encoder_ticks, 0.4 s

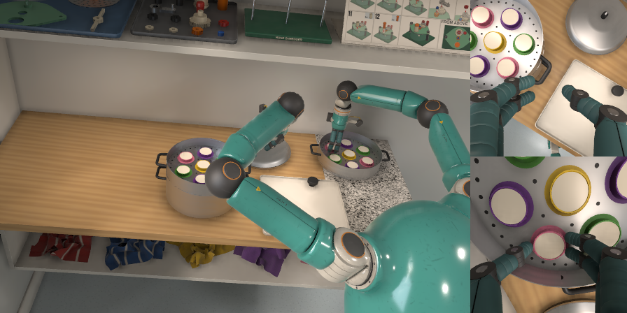R joints 125 57 -104 62 -66 80 67, 643 -259 44, -1 -1 -100, -76 65 0, 42, tips 0 -30 146, 12 29 147, -12 30 147. L joints 134 74 -77 111 -85 89 -24, 530 168 226, 42 -1 -91, -2 -100 0, 35, tips 0 26 145, 12 -26 146, -12 -26 146. Torso joints 389. Base. Camera -405 895 1097, 65 -45 -61, -50 -86 10
3465,2694,861,2756,1296,2957,2814,42,0,-30,146,12,29,147,-12,30,147,3576,2890,1174,3307,1083,3059,1774,35,0,26,145,12,-26,146,-12,-26,146,389,0,0,2048

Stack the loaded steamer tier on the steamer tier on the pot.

3489,2703,867,2750,1300,2989,2796,53,0,-36,146,12,35,147,-12,35,147,3573,2768,1143,3278,1044,3031,1862,27,0,24,146,12,-23,147,-12,-23,147,390,0,0,2048
